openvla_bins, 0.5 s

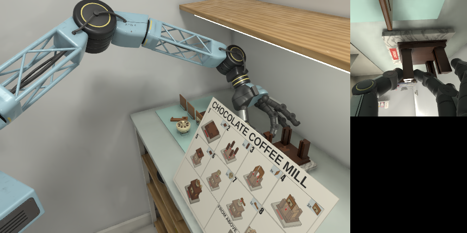R 300 55 900, 39 90 -18, 91 -35 20, 16, tips 0 -22 175, 30 95 176, 0 18 178, -30 95 176. Base. Camera 1438, -8 -85 -52

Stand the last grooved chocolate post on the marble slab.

129 133 131 128 128 128 3 128 128 128 128 128 128 128 128 128 128 128 128 128 128 128
